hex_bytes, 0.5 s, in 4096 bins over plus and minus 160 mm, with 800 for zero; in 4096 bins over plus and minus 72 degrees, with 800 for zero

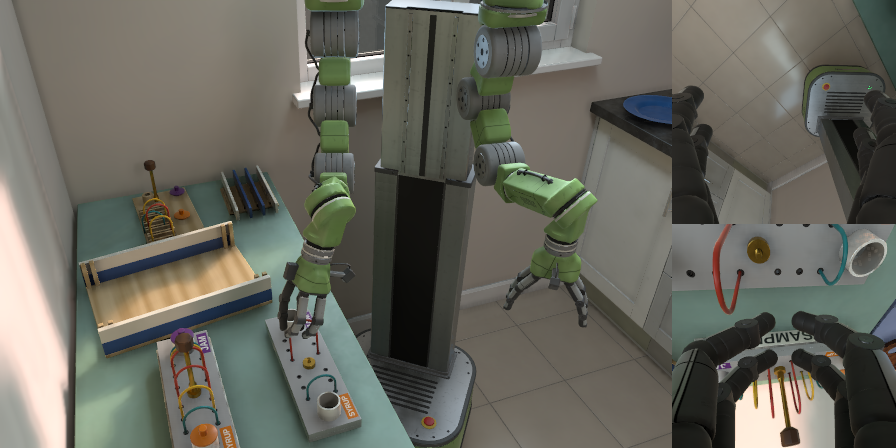R -90 825 891, -28 92 -28, 41 -15 -90, 13, tips 18 -14 146, 18 14 147, -18 14 147, -18 -14 146. L 424 847 970, 0 100 0, -93 0 36, 126, tips 18 74 147, 18 -74 147, -18 -74 147, -18 74 147. Base. Camera 974, -1 55 84, 100 1 0

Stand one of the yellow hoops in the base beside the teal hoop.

5472C07248248197F6E648008008008008008008008008008008008007FF8047FE800800800000800800800800800800800800800800800800800800800
